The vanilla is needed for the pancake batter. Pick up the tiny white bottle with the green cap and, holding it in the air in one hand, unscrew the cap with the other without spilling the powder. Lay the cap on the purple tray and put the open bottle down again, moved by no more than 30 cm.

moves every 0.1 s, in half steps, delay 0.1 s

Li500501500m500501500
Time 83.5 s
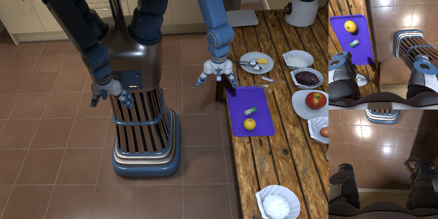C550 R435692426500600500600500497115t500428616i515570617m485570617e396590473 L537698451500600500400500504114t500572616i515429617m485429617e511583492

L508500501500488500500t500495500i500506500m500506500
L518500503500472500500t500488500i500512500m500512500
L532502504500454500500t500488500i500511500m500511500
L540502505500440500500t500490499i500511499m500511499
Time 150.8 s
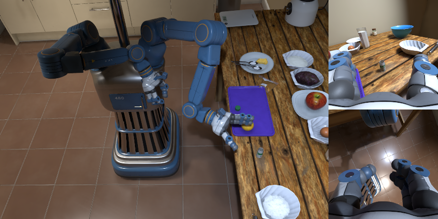C550 R480719454540585466452488413028t500474616i515524617m485525618e384662453 L557728409583507444444504417114t500572616i515429617m485429617e532657474

done
